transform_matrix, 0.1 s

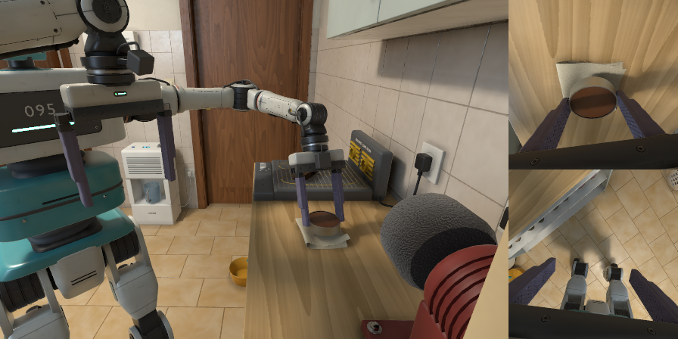R 366 72 213, 0 0 -100, 0 -100 0, 128. L 510 454 44, 36 -21 -91, 50 86 0, 79. Camera 820 -72 408, -67 64 -37, 69 72 -1
right matrix: 1.000 0.000 0.000 0.366 0.000 -1.000 0.000 0.072 0.000 0.000 -1.000 0.213; gripper: 0.128
left matrix: -0.784 0.505 0.362 0.510 0.459 0.863 -0.211 0.454 -0.419 0.001 -0.908 0.044; gripper: 0.079

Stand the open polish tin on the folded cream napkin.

right matrix: 1.000 0.000 0.000 0.365 0.000 -1.000 0.000 0.072 0.000 0.000 -1.000 0.213
left matrix: -0.784 0.504 0.363 0.509 0.458 0.863 -0.211 0.453 -0.420 0.001 -0.908 0.039; gripper: 0.069
